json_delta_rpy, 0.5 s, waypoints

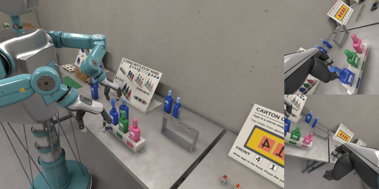R 452 -380 309, 0 -1 -100, 97 26 0, 48, tips 15 15 125, 21 78 126, 4 78 126. L 460 -31 204, 0 -1 -100, -96 -27 1, 16, tips 16 -30 124, 21 -61 125, 4 -61 125. Base. Camera 603 -830 708, 2 87 -50, 100 1 5

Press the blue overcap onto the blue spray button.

{"right": {"position": {"x": 0.0, "y": -0.1, "z": -0.1}, "thumb": {"thumb_x": 0.1, "thumb_y": -0.3, "thumb_z": 0.0}, "index": {"index_x": 0.0, "index_y": 0.1, "index_z": 0.0}, "middle": {"middle_x": 0.0, "middle_y": 0.1, "middle_z": 0.0}}, "left": {"position": {"x": 2.1, "y": 0.4, "z": -28.6}, "grip": 0.01, "thumb": {"thumb_x": 2.9, "thumb_y": -21.6, "thumb_z": -6.9}, "index": {"index_x": -0.1, "index_y": 15.0, "index_z": -5.0}, "middle": {"middle_x": -0.1, "middle_y": 7.1, "middle_z": -2.9}}, "base": {"forward": 0.1, "left": -0.3, "turn_left": 0.0}}
